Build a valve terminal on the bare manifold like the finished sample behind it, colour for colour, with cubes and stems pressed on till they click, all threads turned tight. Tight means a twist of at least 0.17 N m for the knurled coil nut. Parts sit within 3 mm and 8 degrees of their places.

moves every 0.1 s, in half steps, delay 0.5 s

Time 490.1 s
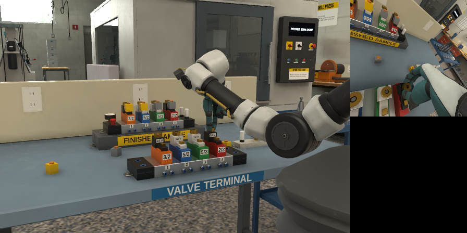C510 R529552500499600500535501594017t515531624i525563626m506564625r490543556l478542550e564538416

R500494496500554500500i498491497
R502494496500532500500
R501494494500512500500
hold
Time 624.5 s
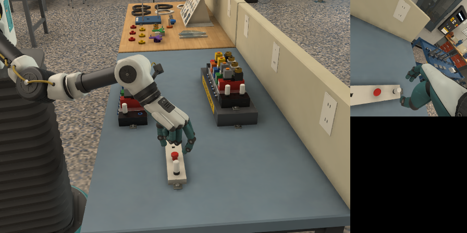C528 R498629453500600500590500457049t515515624i524579625m507579626r490541566l479539559e401599489

hold
hold
hold
hold
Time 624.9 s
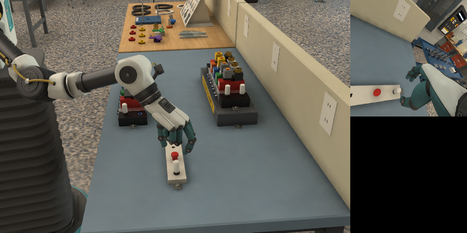C528 R498629453500600500590500457049t515515624i524579625m507579626r490541566l479539559e402599490

hold
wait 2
R496494502
R496494500
hold
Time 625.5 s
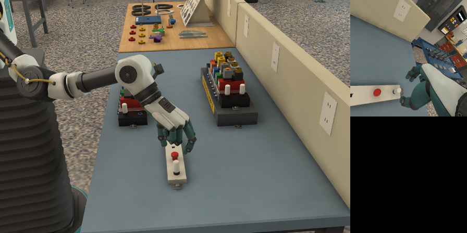C528 R498629453500600500590500457049t515515624i524579625m507579626r490541566l479539559e402599490

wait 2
R496516502t500505500i500495500m500494500
R496538502
R496552502t500505500i500495500m500494500
R496550500500502500500t500504500i500496500
R496542502t501507499i499496500m500496499
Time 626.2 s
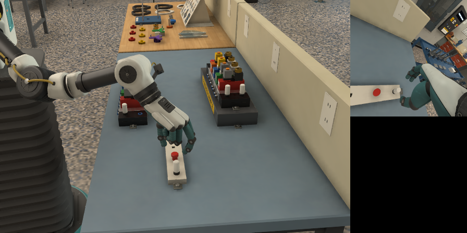C528 R498629453500600500590500457049t515515624i524579625m507579626r490541566l479539559e402599489

R497534504t500502500i500499500m500499500
R497516504
R496504502m500501500
hold
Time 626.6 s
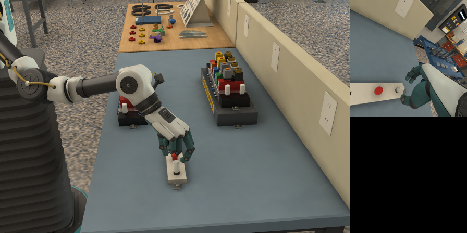C528 R498637452500600500590500457038t515520624i524573625m507572626r490541566l479539559e401601490

hold
R496494502
Rt500505500i500495500m500495500
hold
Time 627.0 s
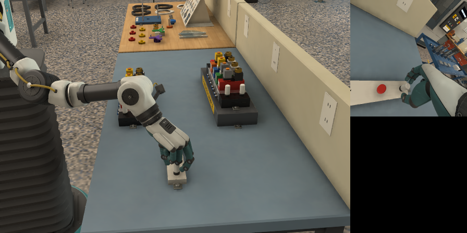C528 R498644452500600500590500456033t515523624i524571625m507571626r490541566l479539559e401603492

R497496504t500505500i500495500m500495500
Rt500505500i500495500m500495500
Rt500505500i500495500m500495500
Rt500504500i500495500m500495500
Rt500505500i500495500m500495500
Rt500505500i500495500m500495500
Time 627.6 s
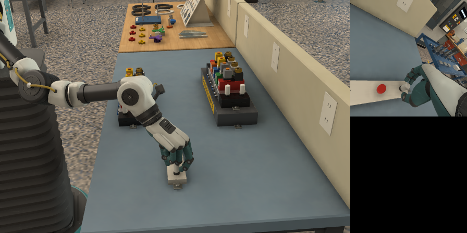C528 R498644452500600500590500456026t515526625i524568625m507567625r490541566l479539559e401603492

Rt500500499i500498500m500495500
Rt500505499i499497499m500498499
Rt501513496i498494498m499496497r500500498l500500498
Rt501517495i498493498m499495497r500500497l501500497
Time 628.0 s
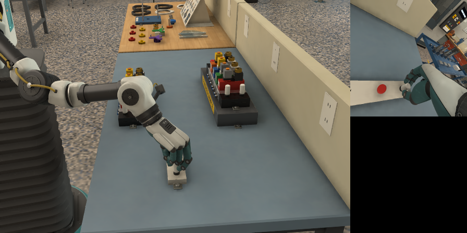C528 R498644453500600500590500456015t515532625i524562626m507561625r490541566l479539559e401603492

R496494502i499493497
Ri499491497m500494497r500500497l501501497
Rr500500497
R496492502l500500498
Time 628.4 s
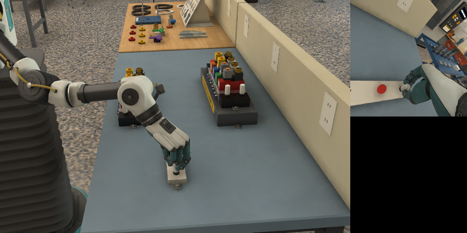C528 R498644453500600500590500456011t515532625i524559626m507557626r490541566l479539559e401603492

R496470502r500500497l500500498
R496446506500498500500
R487434528500490500500r499501497l500501498
R475438556500480500500
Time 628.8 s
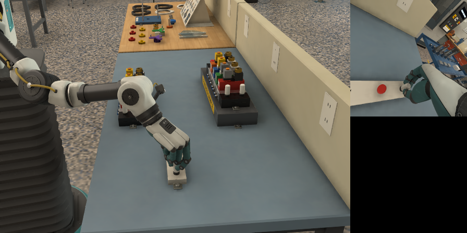C528 R498644453500600500590500456008t515535624i524559626m506557625r490540562l479540556e401603492

R466458578500472500500t503515495i498491497l500501498
R461474591500466500500t503517494i498490496m500493497r500501499
R456484600501462502500t503519493i497489496m500492497l500501499
R457484602501462502500i497488496r500502499
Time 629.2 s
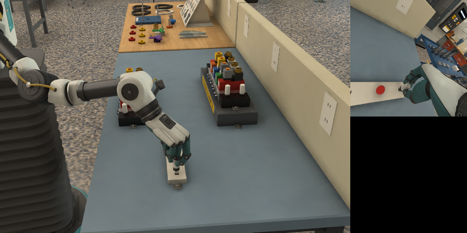C528 R498641453500600500590500456008t515535624i524559626m506557625r491540559l479540554e401602491

R459484601502464499500t503519493m499492496
R459486601502464499500
R459486601503462501500
R459484601501462502500
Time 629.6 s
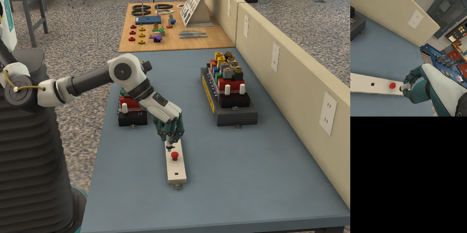C528 R492630467500600499596499473008t515535624i525559626m506557625r490541557l478541551e392605484

R459484601501462502500
R461486600501462502500
R461486600503464501500
R461486600502464499500
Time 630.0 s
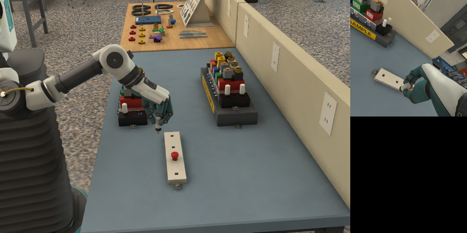C528 R484628487501600499600499499007t515535624i524559626m506557625r490543556l478542551e384608480

R463484595500466500500
R465484589501468502500
R472488573501474502500
R478492552500480500500
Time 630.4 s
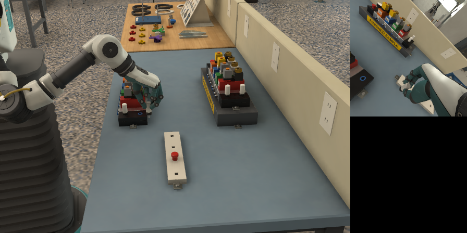C528 R475625507500600499597500526007t515535624i524559626m506556625r490543556l478542551e382611483

R489494527
R495494509500496500500
R498496501
hold
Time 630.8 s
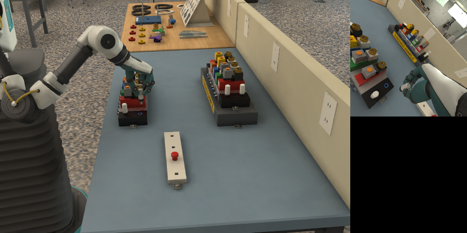C528 R468623527500600500588500548007t515535624i524559626m506556625r490543556l478542551e385619493

hold
hold
Rt502519493i497487495m500493497
R499498503
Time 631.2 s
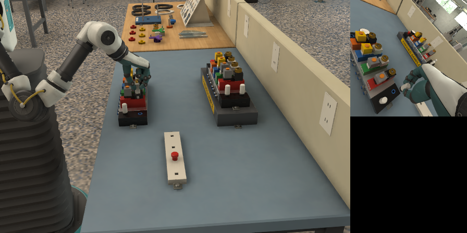C528 R465622533500600499583500556007t515535624i524559626m506556625r490543556l478542551e386622499

hold
R499498503
hold
hold
hold
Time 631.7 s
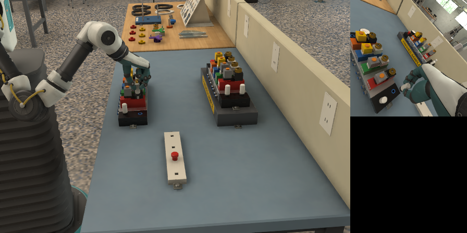C528 R465622533500600500583500556007t515535624i524559626m506556625r490543556l478542551e386621499

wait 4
R499514503502500499500
R497532504504500498500
R496544502504500498500
R498542501503500496500
R499538503503500496500
R497530504503500496500
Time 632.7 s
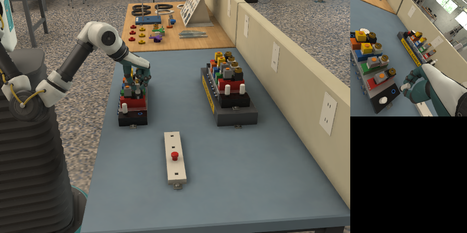C528 R465622533500600500583500556007t515535624i524559626m506556625r490543556l478542551e386622499

R497522504
R499514503
R499514503
R498514501
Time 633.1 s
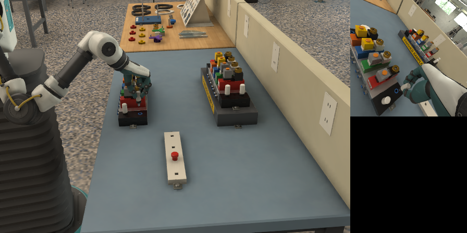C528 R465630534501600502583498556007t515535624i524559626m506556625r490543556l478542551e381624498

R498516501
R498514501t502516495i498488495m500495498
Rt502513496i498489496m500496499
R497500504
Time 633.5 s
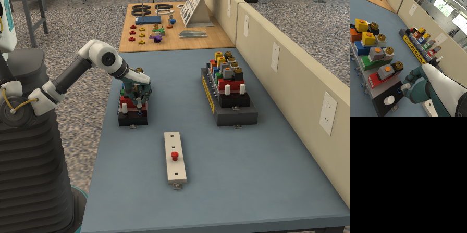C528 R465636534503600503583496556007t515535624i524559626m506556625r490543556l478542551e378626498

Rt502514495m500496498
Rt502515495i498489496m500495498
Rt503517494i497488495m500494497
R499502503t504526489i496483493m500490495
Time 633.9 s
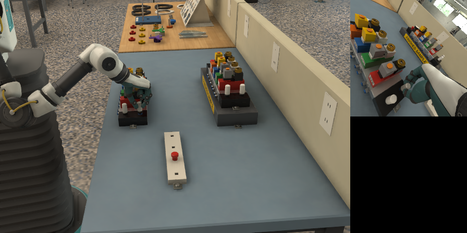C528 R465640534503600503583496556007t515535624i524559626m506557625r490543556l478542551e376627499

R499506503t504528488i496482492m499489494
R497512504
R496518502
R498522501
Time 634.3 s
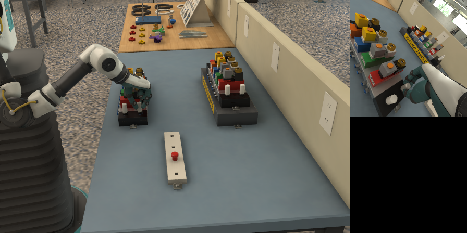C528 R465640534503600503583496556008t515535624i524559626m506557625r490543556l478542551e376627499

R498524501
Rt505528487i499485494m500488494
R498524501
R499518503
